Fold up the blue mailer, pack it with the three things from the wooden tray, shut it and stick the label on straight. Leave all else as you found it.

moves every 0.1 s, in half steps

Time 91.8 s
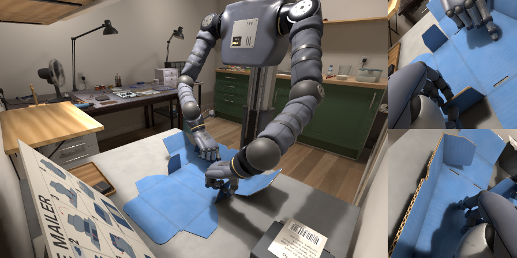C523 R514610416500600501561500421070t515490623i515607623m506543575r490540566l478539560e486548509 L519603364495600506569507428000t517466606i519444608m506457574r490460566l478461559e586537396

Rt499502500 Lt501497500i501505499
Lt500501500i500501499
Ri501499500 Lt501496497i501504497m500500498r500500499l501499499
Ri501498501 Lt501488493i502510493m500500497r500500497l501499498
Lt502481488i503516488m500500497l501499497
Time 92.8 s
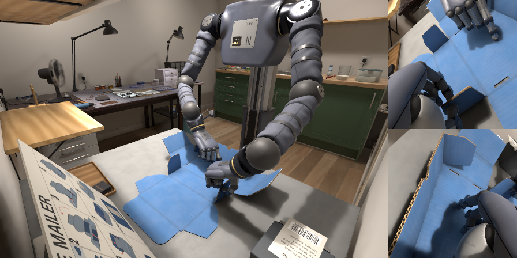C523 R514610416500600500561500421071t515490622i515608623m506543575r490540566l478539560e486548509 L519603364495600506569507428000t518463606i520449607m506455569r490460560l479460554e586537396

Ri500495502
Ri501495502 Lt502484490i503513490m500500497r500499497l500499498
Ri501494502 Lt502485491i503513491m500500497
Ri501493502 Lt502483489i503514489m500500497l500499498
Ri501492502 Lt503481488i504516488m500500497r500499499
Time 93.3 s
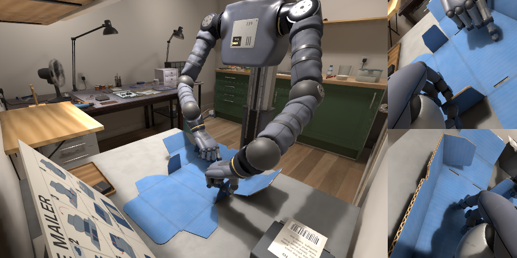C523 R514610415500600500561500421071t515490622i515607623m506543575r490540566l478539560e486548509 L519603364495600506569508428000t518463606i519449607m506455564r490458557l478458551e586537396

Ri501491503 Lt503480487i504517487
Ri501489503 Lr499499499
Ri501487504
Ri501486504
R497526506i501485504
L502500502500494500500
L510494515498482500500
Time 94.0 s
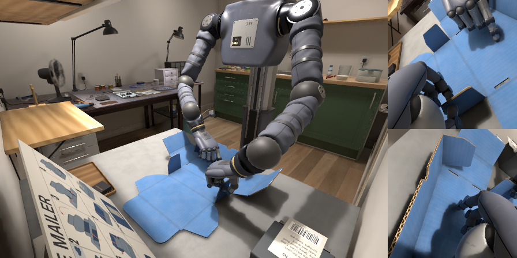C523 R515610415501600500561499421071t515489622i516605624m506543575r490540566l478539560e486548509 L519603365495600505572507431000t517463606i519449607m506455562r490458556l478458551e587537397

L519488526498480498500
L530486535
Ri499486503 L530492537500494502500
Ri498486503 L526498539499490506500
Rt500504501i497486503 L520506540497482506500
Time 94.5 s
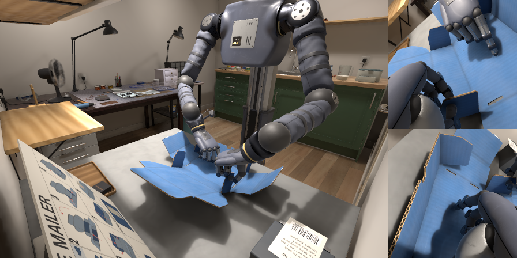C523 R515610415501600500562499421071t514488622i518605624m506543575r490540566l478539560e486548509 L525599373491600501580507440000t516462605i519448608m506455562r490458556l478458551e604544404

L514514539495476509500i505518485r500499500
Ri497486503 L508520535493472509500
Rt501504501i497486503 L506524534493470509500t506482489i505519484
L503526532491470509500
Rt502504501i497486503 L501528530489470509500t506483492
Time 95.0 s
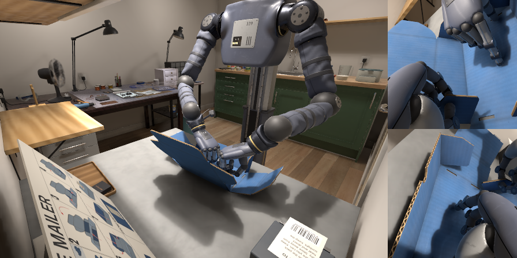C523 R515610415501600500562499421071t514488622i516605624m506543575r490540566l478539560e486548509 L526600379483598487592511463000t515461603i519448608m506455562r490457556l478458551e617550417

L499532528487472509500
L499534526485474508500
Rt503504501 L500532520486480505500t505483492i504519485
L499526512
Rt504504501
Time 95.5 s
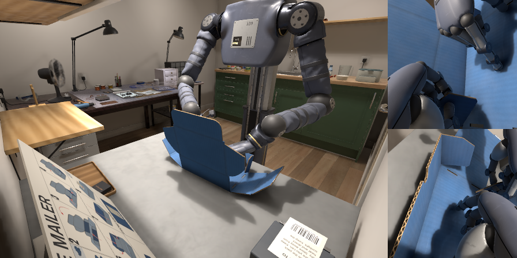C523 R515610416501600500562499422071t514489622i515605624m506543575r490540566l478539560e486548509 L527602383481594473597514479000t515461601i519447609m506455562r490457556l478458551e623554432

L496520502
hold
Rt505503501
L498522502
L498526502
L498528500
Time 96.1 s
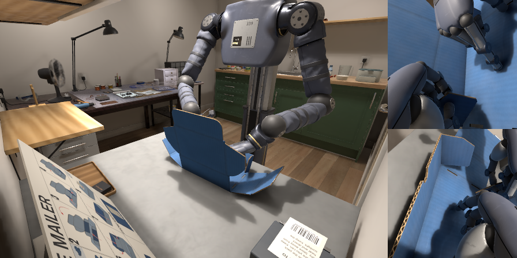C523 R515610416501600499562499422071t514488622i515605624m506543575r490540566l478539560e486548509 L527602383480594473597514479000t515461601i519447609m506455562r490457556l478458551e623554432

L498528500502500498500
Rt505503501 L500528500
hold
Rt506503501 L500530498
L500530498
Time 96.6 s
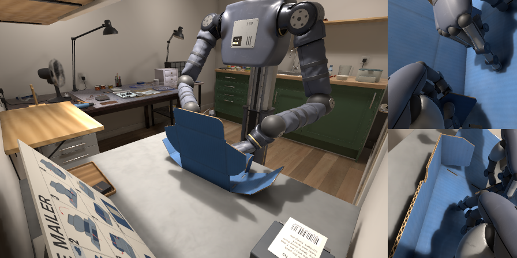C523 R515610416501600499562499422071t514489622i515605624m506543575r490540566l478539560e486547509 L527603383480594472597515480000t515461601i519446609m506455562r490457556l478458551e623554433

L502530498504500496500
hold
hold
L500530498
hold
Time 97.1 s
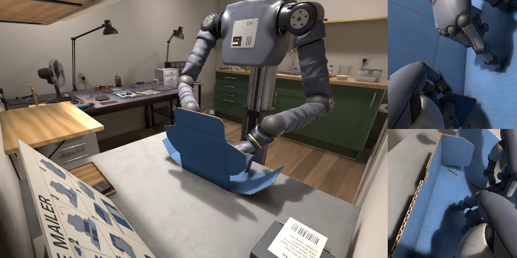C523 R515610416501600500562499422070t515489623i515605624m506543575r490540566l478539560e486547509 L527603384480594471597515481000t515461601i519446609m506455562r490457556l478458551e623554433

hold
R490502503t506503501
R490476503
R492450499t503500500
R493428495t497497500i501506499
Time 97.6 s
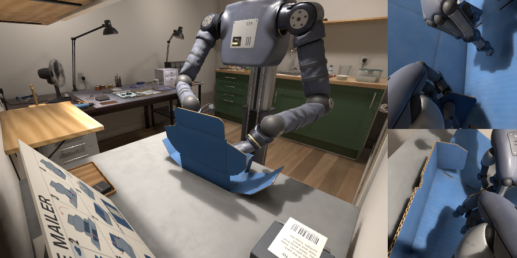C523 R514602417500600501561501421062t520491623i513591627m506543575r490540566l478539560e484547510 L526603383480594471597515481000t515461601i519446609m506455561r490457556l478458551e623555434

R492414497t495497500i501512498
R490406499t496498500i502512497
R483410506i501507498
R475422515500500496500t499500500
R457450531495502494500
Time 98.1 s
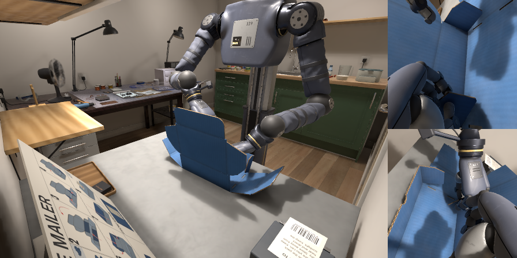C523 R510578420501600500561499421072t515488623i515606624m506543575r490540566l478539560e476542512 L526603383480594471597515481000t515461601i519446609m506455561r490457556l478458551e623555434

R439476549491504493500
R426494560489506489500
R420500565487506489500
R420504567487506489500
R420504567487506489500
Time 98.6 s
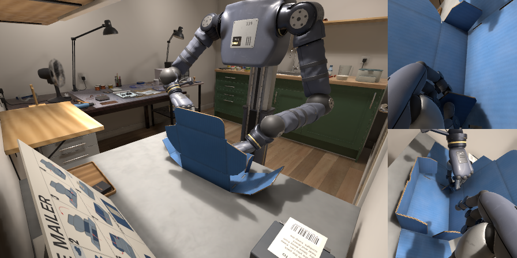C523 R490576437509599488556485418072t515488623i515606624m506543575r490540566l478539560e468539536 L526603383480594471597515481000t515461601i519446609m506455561r490457556l478458551e623555433

R420502565487506489500
R424502560489504491500
R451504535493502495500
R483504508
hold
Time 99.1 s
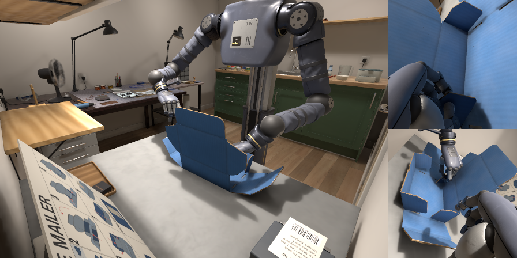C523 R478576448514597480553476419072t515488623i515606624m506543575r490540566l478539560e466534553 L526603384480594471597515481000t515461601i519446609m506455561r490457556l478458551e623555433

hold
hold
hold
R498504496
R500504496
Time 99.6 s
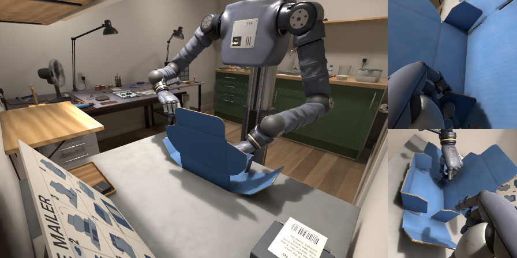C523 R478576448514597480553476418072t515488623i515606624m506543575r490540566l478539560e466534553 L526603384480594471597515481000t515461601i519446609m506455561r490457556l478458551e623555434

hold
hold
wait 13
L504530500
L506532499
L506534501
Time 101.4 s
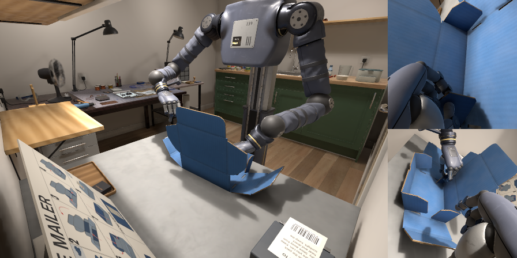C523 R478576448514597480553476418072t515488623i515606624m506543575r490540566l478539560e467534553 L527603384480594471597515481000t515461601i519446609m506454561r490457556l478458551e623554434

L506536501
L506536501
L506532499
hold
L502532496
hold
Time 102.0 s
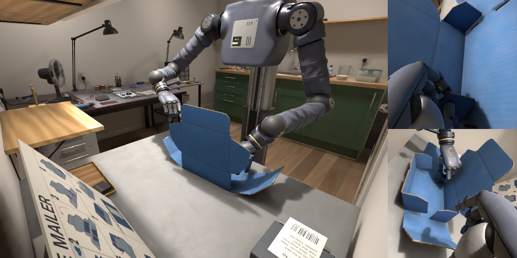C523 R479576448514597480553476418072t515488623i515606624m506543575r490540566l478539560e467534553 L527604385480594471597515481000t515461601i519446609m506454560r490457556l478458551e624554434

hold
hold
hold
hold
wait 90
R496506496502504500500t500501500i500498501
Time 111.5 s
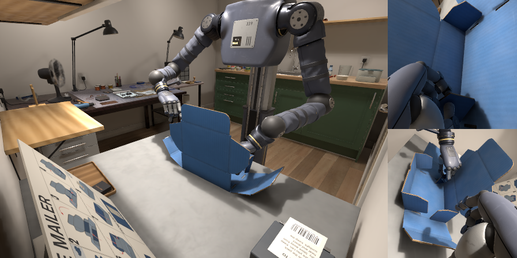C523 R479576448514597480553476418072t515488623i515606624m506543575r490540566l478539560e467534553 L527604385480593471597515481000t515461601i519446609m506454560r490457556l478458551e624554434

R487518509504516500500t500504501i500493502
R476532525508530499500t500505501
R473540533510536499500t500507502i500494502m500500499
R473542533510538501500t500515502i500487502m500500497r500500498l501501498
R477546529510538501500t500505501i500496501m500500499r500500499l500501500
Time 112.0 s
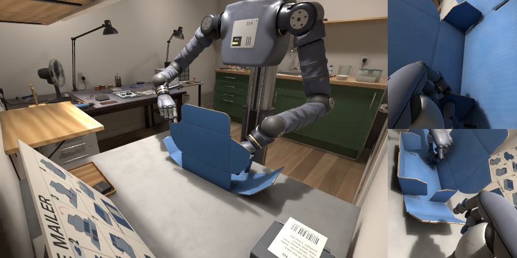C523 R473584455509598484530482406056t515498625i515595627m506543573r490540566l479539559e470533562 L527604385480593471597515481000t515461601i519446609m506454560r490457556l478458551e624554435

R484550522510538497500t500510501i500491501m500500498r500500498l500501498
R506564503508536495500t500493498i500508498m500500502r500500501l500500501
R528574483503534494500
R545558465497526492500
R550534457493516493500t500497500
